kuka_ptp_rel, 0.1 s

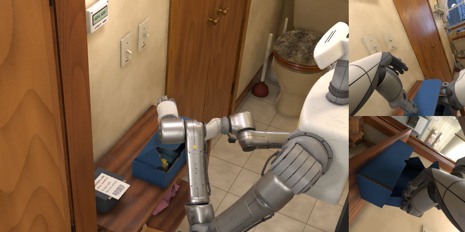R joints -2 25 -35 119 -3 -17 -62, 574 -120 119, 99 -3 -13, 4 100 4, 0, tips 16 37 134, 25 50 133, 7 52 135, -11 54 131. L joints 25 14 -26 125 39 -68 11, 569 -35 225, 15 -53 -84, -62 61 -49, 89, tips 10 2 134, 25 -104 135, 7 -104 135, -11 -104 131. Torso joints 784. Base. Camera -70 1306 1426, 33 -71 -62, -88 -46 5

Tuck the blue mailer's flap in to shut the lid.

R: SET_thumb({thumb_x 0.5, thumb_y -2.2, thumb_z 1.0})
R: SET_index({index_x 0.2, index_y 1.3, index_z 0.9})
R: SET_middle({middle_x 0.0, middle_y 1.4, middle_z 0.9})
L: GRIP(89.6)
